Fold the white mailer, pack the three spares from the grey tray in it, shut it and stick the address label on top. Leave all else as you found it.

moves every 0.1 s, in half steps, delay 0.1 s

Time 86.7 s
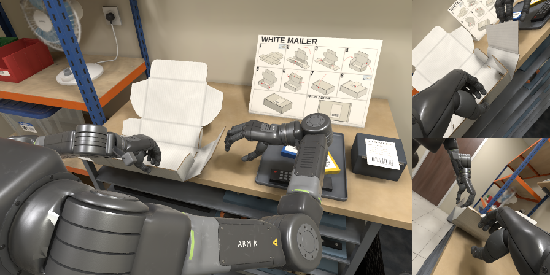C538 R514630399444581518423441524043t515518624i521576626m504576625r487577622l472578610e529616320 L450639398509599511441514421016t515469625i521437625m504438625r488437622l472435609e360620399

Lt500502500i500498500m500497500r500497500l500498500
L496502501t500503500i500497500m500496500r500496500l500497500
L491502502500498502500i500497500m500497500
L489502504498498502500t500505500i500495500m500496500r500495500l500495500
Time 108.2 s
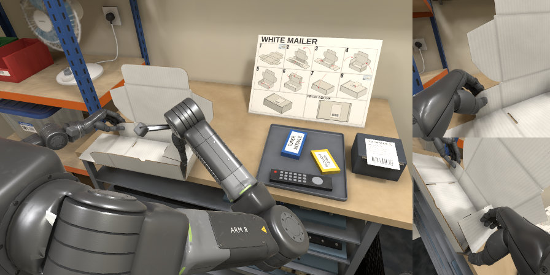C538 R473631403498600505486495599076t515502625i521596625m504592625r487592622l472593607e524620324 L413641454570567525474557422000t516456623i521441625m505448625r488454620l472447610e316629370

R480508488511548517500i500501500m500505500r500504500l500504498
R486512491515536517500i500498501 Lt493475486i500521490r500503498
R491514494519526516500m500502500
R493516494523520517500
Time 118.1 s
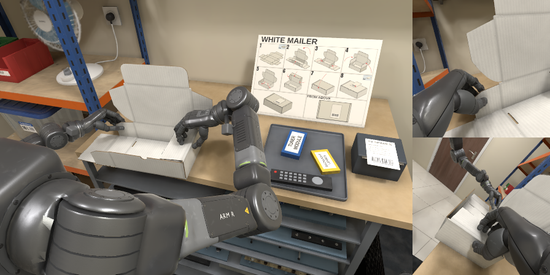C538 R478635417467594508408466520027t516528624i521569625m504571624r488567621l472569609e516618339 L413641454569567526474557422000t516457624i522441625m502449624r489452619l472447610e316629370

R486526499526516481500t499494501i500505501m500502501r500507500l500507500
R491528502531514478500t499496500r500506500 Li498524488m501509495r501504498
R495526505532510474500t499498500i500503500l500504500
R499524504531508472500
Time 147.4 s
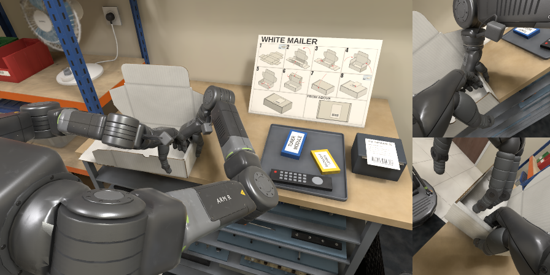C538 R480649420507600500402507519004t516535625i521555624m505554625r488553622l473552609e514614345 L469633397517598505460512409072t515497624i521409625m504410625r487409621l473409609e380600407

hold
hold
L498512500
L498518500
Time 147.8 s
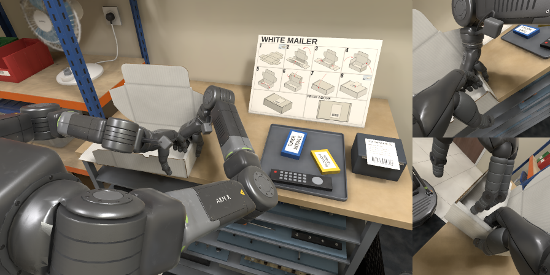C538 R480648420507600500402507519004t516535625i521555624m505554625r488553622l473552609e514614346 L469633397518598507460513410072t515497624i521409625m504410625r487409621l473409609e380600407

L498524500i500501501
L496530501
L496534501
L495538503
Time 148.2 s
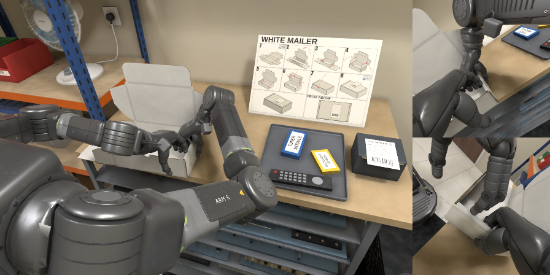C538 R480648420507600501402507519004t516535625i521555624m505554625r488553622l473552609e514614346 L469634397520598508460516410073t515497624i521408625m504410625r487409621l473409609e380601407

L497538503
Li500503501
hold
L495534505i499504500
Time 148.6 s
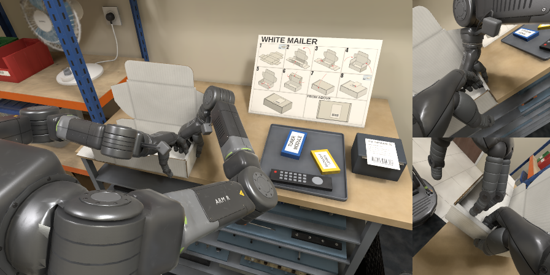C538 R480649420507600500402507520004t515535625i521555624m505554625r488553622l473552609e514614345 L470634397521597510460518410073t515497624i522407625m504410625r487409621l473409609e380602407

hold
Li499505501
hold
Rt503527489i499488495m500491495r500495498 L495526503i499506501
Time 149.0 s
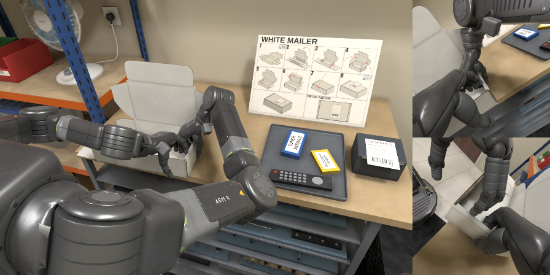C538 R480649420507600500402507519004t515535625i521555624m505554625r488553622l473552609e514614346 L470634397522597510460518410073t515497624i522407625m504410625r487409621l473409609e379602407

Rt505538481i499482492m500488493r501494497l500499500 L495518503
R498502502t504531486i499486494m500490494 L498508502i498507501
Rt503524490i501491496m500492495r501495498 L498500500
Rt501512496i502495498m500496498r500498499 L487480503491500504500t500497500i500504500m500501500r500502500l499500500
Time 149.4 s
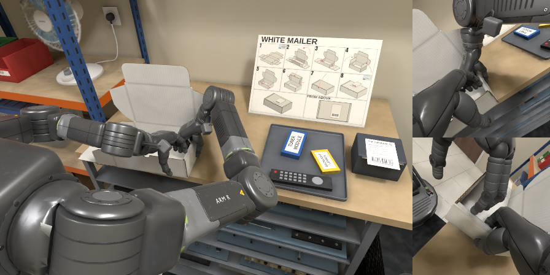C538 R480649420507600500402507519003t516535624i519554624m504554625r488552621l472551609e514614346 L469634397520598508460516410073t515497624i520409625m504410625r487409621l473409609e380602407

R498502500t499500500i499500500m501500500r499500500l500501500 L469452512491500502500t501492500i501505500m500502500e476470517
Rt499499500i499500500m501500500r500501500l500502500 L440438530490498498500t501483500i501507500m500505500r500504500l500502500e442464524
Rt500499500i499501500m500501500r500502500l500503500 L415452545489496496500t501474497i500513499m500509499e403476522
R498492498500502500500t500501500i500500499r500501500l500501500 L395472560485496493500t499502500i500501500m500504500r500504500l500502500e370490513
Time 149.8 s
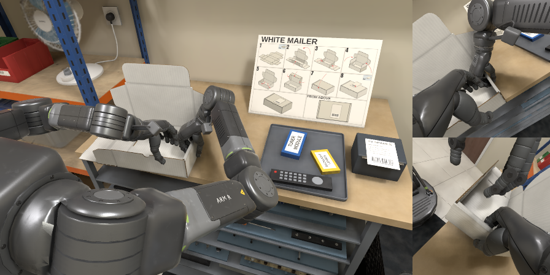C538 R480649420507600500402507519007t515533625i519556625m505555625r488553622l473553609e514614346 L462625401520598503461511409054t516484624i521417626m504413625r487412621l473413610e375598409

R497470495500504500500t500500499i500501500m500501500r500501500l500501500 L389482562485496493500e358492503
R496444491502506502500t500496500i500505500m500506500r500506500l500506500 L390486565486496491500t499512501i500496500m500500501r500503500l499499499e355490492
R494426489501508504500t500490499i500512501m500512500r500514500l499513500 L392492565486496489500t500504500m500501500e354488477
R490426490501508504500t500496500i501507501m500506500r500509500l500508500 L395500572484496486500t501498500r500503500l499498498
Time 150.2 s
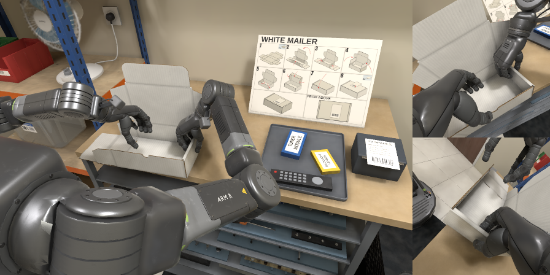C538 R479641420506600500403506522014t515531625i519559624m505559625r488558622l472557609e516612345 L441621413525597494464504407057t515488624i521417625m504417626r487416621l473417611e348596410

R480432496501508504500t500495500i501509501m500508500r500510500l499512500 L398508578483496484500t501492500i500503500m500502500l499499498
R460456504501508504500t500498500i502505500m500504500r500504500l500508500 L403516582483496482500t500499500i500501500m500501500r500503500l499498498
R435478517501510504500t500493500i501509500m500509500r500509500l500511500 L405520584484496480500t500494500i500504500m500503500l500501499
R412500528501510504500t500497500i501503500m500503500r500503500l501504500 L405520584486498481500t500501500i500502500r500502500l500502500
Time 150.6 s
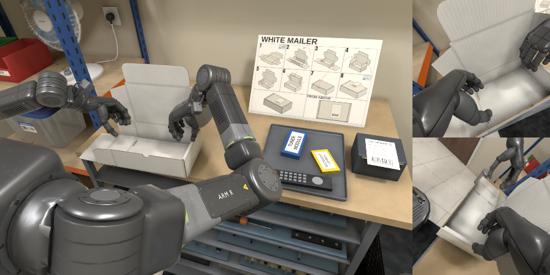C538 R474629420503600501404503528030t515524624i520570625m504569625r487569622l472571609e517609347 L422622428536592484466497406051t515485624i521419625m504418625r487419621l472416609e321594401

R401512534501510504500t500493500i500507500m500507500r500507500l501507500 L403520584484498478500t500497500m500501500
R418514528501508504500m500506500r500505500 L423514565489496483500t500502500m500501500r500501500e450478465
R456508515i500503500 L460506534494496491500
R491504502t500498500l500502500
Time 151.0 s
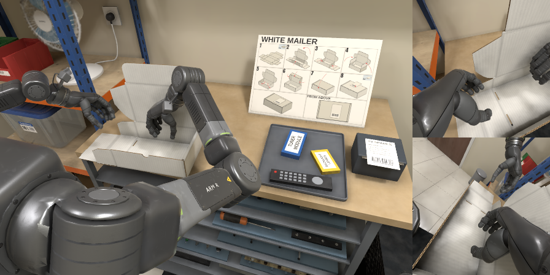C538 R456631426501600501406500534045t515517624i521578625m504577625r487577622l473579609e507611353 L405625443548585477467493406048t515483624i521421625m504420625r487420622l472418609e306591392

hold
L503502497
hold
L498502498
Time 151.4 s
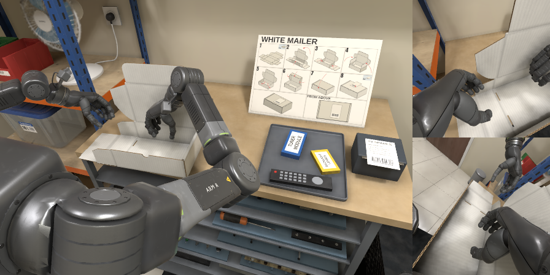C538 R456631426500600501406500534046t515516624i521577625m504578625r487578622l473580609e507611354 L405625443548585477467492406049t515485624i521421625m504421625r487420622l472418609e306590391

R500522498 L505506515500496492500
R504560501500502500500 L512516548497486475500
R505588503498504502500 L517526575494478462500t500501500
R503588505498504502500 L517530585493476456500
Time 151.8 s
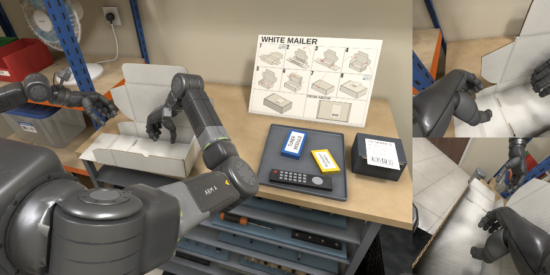C538 R456638426501600501406500535046t515516624i521577625m504578625r487578622l473580609e506613353 L407627449558579478472494404049t515485624i521421625m504421625r487420622l472418609e307592391

R502570502 L519530586493476454500i500499500
R500548498 L519532582493476454500
R500534498 L520548570491482455500t500503500i500498500m500498500r500498500l500498500
R500528498 L520572549490496459500e570600488
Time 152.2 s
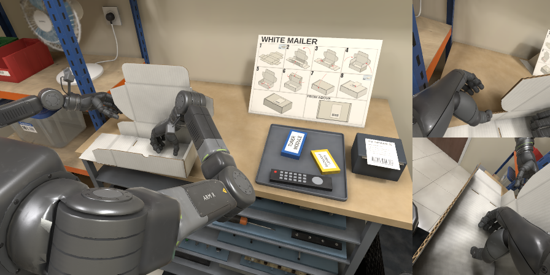C538 R456650427500600500407500536046t515516624i521577625m504578625r487578622l473580609e504618350 L411632466582556485485495401050t515485624i521420625m504421625r487420622l472418609e313601393

R503532497i500501500 L514580530491504465500t500502500m500498500r500498500e576604481
L510556512494504478500e548566484
L503516507500500492500
Ri500503501
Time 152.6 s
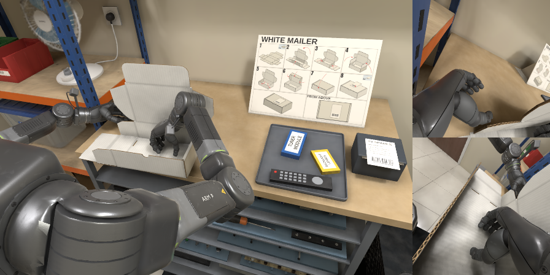C538 R456650427500600501407500536047t515514624i521576625m504578625r487578622l473580609e504618350 L414643471591538482483493402054t515488624i521419625m504419625r487418621l472416609e325618390

Rt499502501m499500501 L502502500
R505532497t499503501
Ri500504501
Rt499503500 L503502503
L505504505
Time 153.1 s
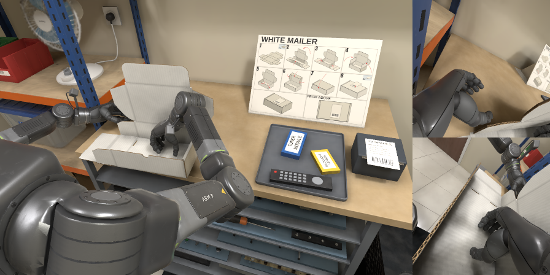C538 R456650427500600501407500536047t515515625i521576625m504578625r487578622l473580609e504618350 L414642471591538482483494402054t515488624i521419625m504419625r487418621l472416609e325618390

Ri500505500
hold
Rt499504500 L503502503
Ri500505501
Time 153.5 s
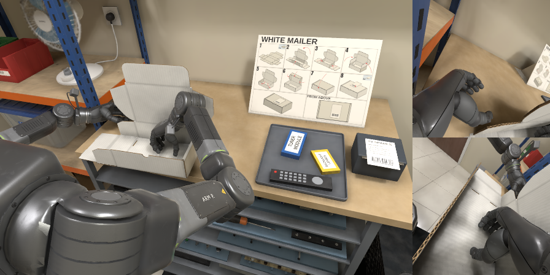C538 R456650427500600501407500536047t515515624i521577625m504578625r487578622l473580609e504618350 L414643472591538482483494402054t515488624i521419625m504419625r487418621l472416609e326618390

Rt498504500
L506500489500512500500
L511496470502526498500
Rt498504500i501505500 L513498456502538498500
L517502450500542498500
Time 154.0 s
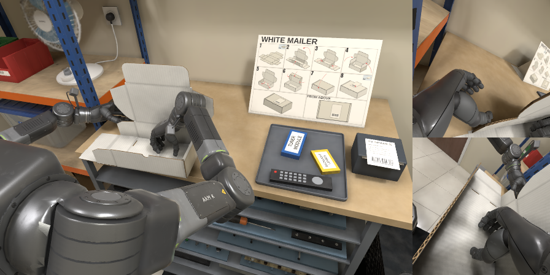C538 R456650427500600501407499536047t515515624i521577626m504578625r487578622l473580609e504618350 L415642469589537475476494403054t515488624i521419625m504419625r487418621l472416609e327619390

L530502445500542500500
Rt498505500 L550500437500542500500t500499500i500501500m500501500r500501500l500501500
L567498443500536500500t501497500i500502500r500502500l500502500
L577498457498528500500t501493500i500504500m500502500r500506500l500505500
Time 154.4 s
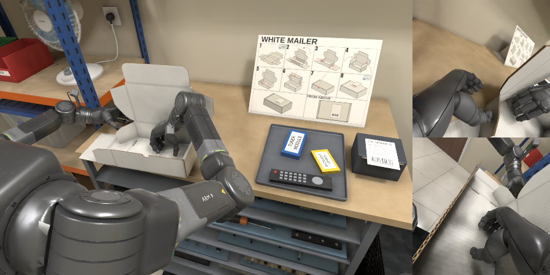C538 R456650427500600501407500536048t515515624i521578625m504578625r487578622l473580609e504618350 L420641457579537452450495414051t514485624i521419625m504419625r487418621l472417609e331619392

L562500478t502488499i500506500m500503500r500505500
Ri500503501 L536502493t501488498i500507499m500504499r500505500l500505500
Rm500499500 L516504499t501497500i500501500m500502500
Rt497505500 L512502501500496500500t501498500i500502500m500504500r500505500l500505500e496496501
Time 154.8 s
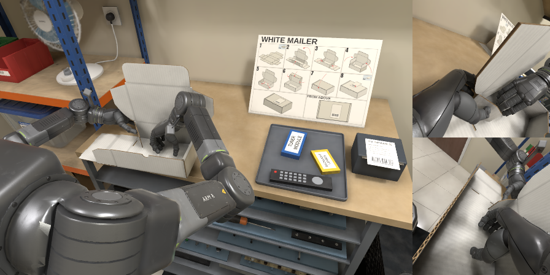C538 R456650427500600501407500536048t515515624i521579625m504578625r487578622l473580609e504618350 L431641450573537442439495421037t515476624i521426625m504422625r487424622l472422609e338620395

Rt497506500 L510502502500492500500t501497500i500503500r500505500l500504500
L508502502500490500500t501494499i500504500m500504500l500504500
Ri500502500 L506504501500490500500t501493499i500504500m500503500r500502500
L506504501500490500500t501493499r500501500
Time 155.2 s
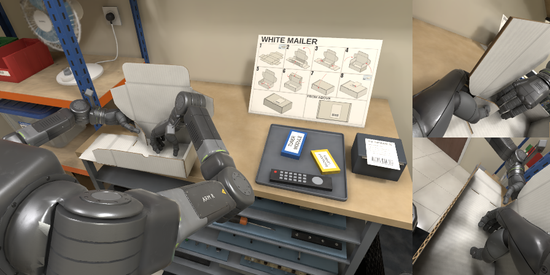C538 R456650427500600501407500536047t515516625i521579626m504577625r487578622l473580609e504618350 L433640450575537445442495418031t515474624i520429625m504426625r487430622l472427609e337620394

Rt497505499 Lt501492498i500505499m500504499r500503500l500503500
Ri499501500m500501500 L503504503t501491498i500506499m500505499r500504500l500504500
Lt501492498i500505499r500504500l500504500
Lt501493499i500504500m500503500r500503500l500503500
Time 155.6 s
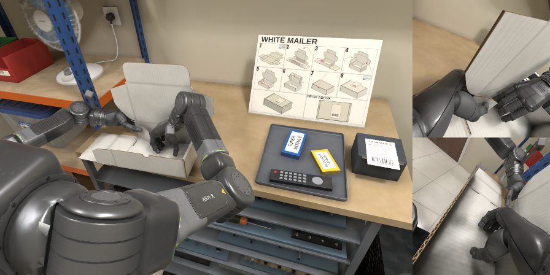C538 R456650427500600501407500536047t515516624i521579625m504577625r487578622l473580609e504618350 L433641450577537448446495416019t516467622i520435624m504431624r487433622l472431609e336621393

Ri500500501 Li500503500m500503500r500503500l500503500
Lt500496499i500504499
Rt497506500 Lt500496499i500505499m500503500r500503500l500503500
Lt500499500i500504499
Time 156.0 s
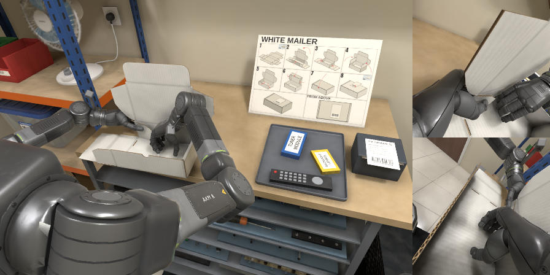C538 R456650427500600501407499536048t515515624i521579625m504578625r487578622l473580609e504618350 L433641450577537448446495416011t516462622i520437624m504435624r487437622l472435609e336621393

Lt500501501i500502500m500501500r500502500l501502500
L500504502t499503501i500501500r500502500l501502500
Ri499500500 L500506502t499503501
Li500501500m500499501
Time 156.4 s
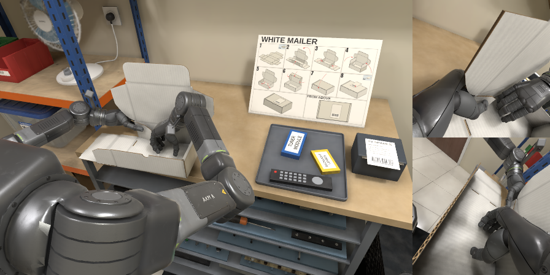C538 R456650427500600501407499536048t515515624i521578626m504578625r487578622l473580609e504618350 L433640450577537448446495416012t516464623i521437625m504437624r487439622l473437609e336621393

Rt497507500i500499500 L502506502t500502501
Ri500499500 Li501500500
Rt498507500 Li500501500l500501500
hold
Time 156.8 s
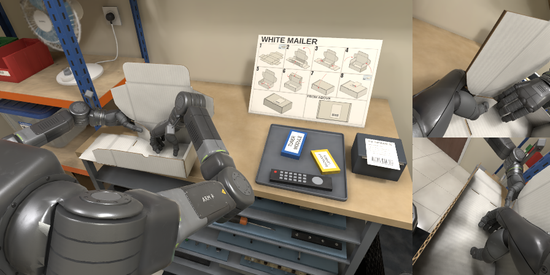C538 R456650427500600501407500536048t515515625i521578625m504578625r487578622l473580609e504618350 L433641450577537448446495416017t515468624i521436625m504436625r487440622l473438609e336621393

Li500501500r500499500
Rt498507499 L502504502500502502500r500499500
Ri500498500 L500504502500506500500t500501500i500499500l500499500
L500504502500510500500m500499500r500499500l500498500
L497504503500510500500t500499500r500501500l500499500
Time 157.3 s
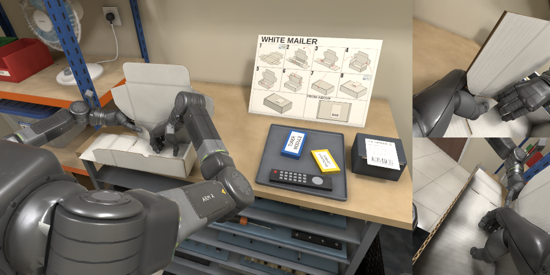C538 R456650427500600501407500536048t515515624i521578625m504578625r487578622l473580609e504618350 L433641450576537447445495417018t515468624i521436625m504436625r487439622l473439609e336620394

Rt498508499m500499500 L495504503500508500500t500500499m500499500r500499500l500499500
L493504503500506500500t500502500i500499500m500497500r500498500l500497500
L491504502t500510500i500492500m500492500r500489500l500490500
L489504506t500506500i500497499m500497500r500494500l500493500
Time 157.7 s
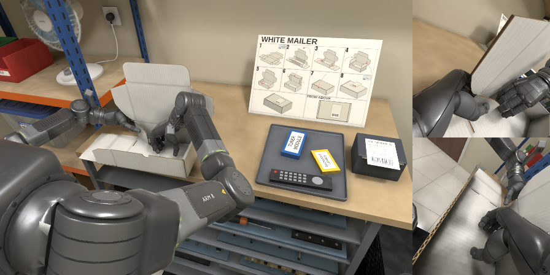C538 R456650427500600501407500536048t515515624i521578625m504578625r487578622l473580609e504618350 L432641450573537443440495420022t515470624i521433626m504434625r487437622l473437609e338620395

L476504507500494500500t500510499i500493499m500494500r500491500l500491500
Rt498509500i500497501 L459502512500486500500t500513499i500491500m500491500r500490500l500489500
L430496510500476502500t500512500i500490501m500490500r500489500
L409488505500470500500t500501500i500499500m500498500r500497500l500497500
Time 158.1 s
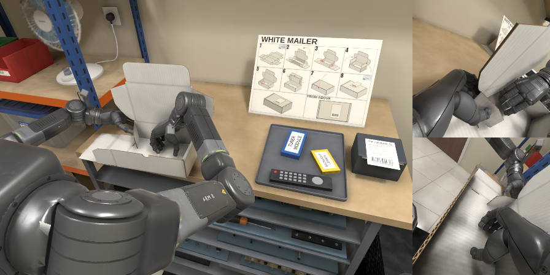C538 R456650427500600501407499536048t515515624i521578625m504578625r487578622l473580609e504618350 L427641451575537445443495418043t515483624i521424625m504425625r487425622l473424609e334620393

Ri500497500m500501501 L396486488500470500500t500499501i500499500m500498500r500498500l500497500e386478441
Rm500501500 L405488466498474500500m500499500l500497500
L422492434498480500500
L437498409498484500500
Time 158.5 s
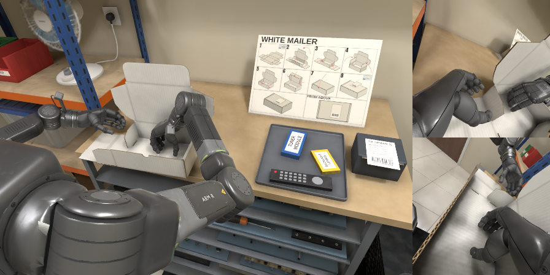C538 R456650427500600501407499536047t515515625i521578626m504578626r487578622l473580609e504618350 L408638449584537461460495408051t515486625i521420625m504420625r487420622l473418609e314616382

Rt497510499i500497499 L442500396500486500500
L448502397500488500500e413436418
L456504407500490500500e429434428
L470506420498490500500e450446438
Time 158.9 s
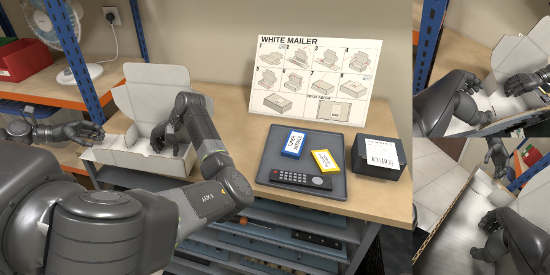C538 R456650427500600501407500536047t515515625i521578625m504578625r487578622l473580609e504618350 L395637430588538471471495404052t515487625i521420625m504420625r487420622l473417609e294606365

Rt498510499i500497500 L475506427498490500500e462460437
L479512426498488500500e470474430
L482514421498486498500e476486419
L494518423500486498500e484496423
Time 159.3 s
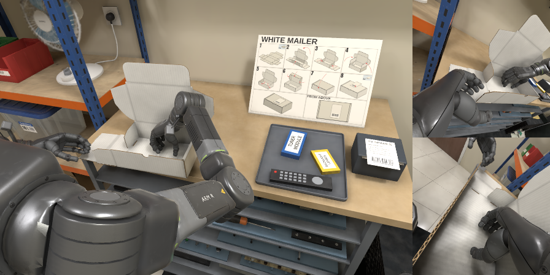C538 R456650427501600501407500536047t515516625i521578625m504578625r487578622l473580609e504618350 L389637415590538478478495403052t515487625i521420625m504420625r487420622l473417609e285597353

L526526436500490500500
L559532451500492500500
Rm500499501 L555528471
L529516488
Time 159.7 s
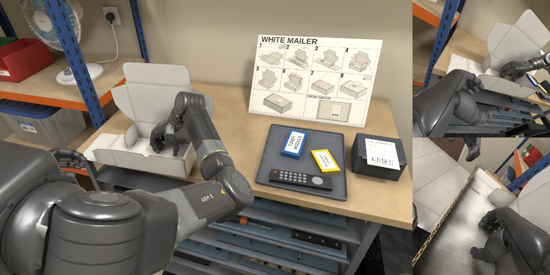C538 R456650427500600501407500536047t515516624i521578625m504578625r487578622l473580609e503618350 L393641401592537486487495401052t515487625i521420625m504420625r487420622l473417609e284598345

Rt498510498i500496500 L506506499498500502500
hold
hold
Ri500497501 L503504503
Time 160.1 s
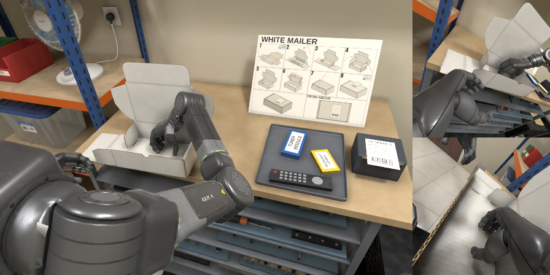C538 R456650427500600501407499536044t514518624i521577625m504577625r487578622l473580609e503618350 L396642400592537486487495401052t515487625i521420625m504420625r487420622l473417609e285599348

Rt500506500m500501501 L505504513500502500500
L512504539500504500500
Rt501503500m500502500 L519504563500506500500
Rt501501501i500499500m500502500 L525502575500508500500
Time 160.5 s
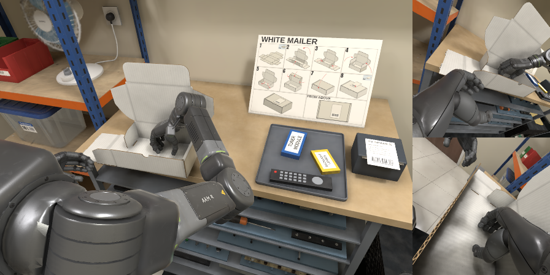C538 R456650427499600502407498536040t513521623i521576626m504576626r487578622l473580609e503618350 L397643402592537485486495401052t515487625i521420625m504420625r487420622l473417609e286599350

Rt502500501m500502500 L528502571500510502500
Rt502499501i499499500 L533502566500512502500
Rt502498501 L541502560500510502500
Rt502497501i499500500 L556502543
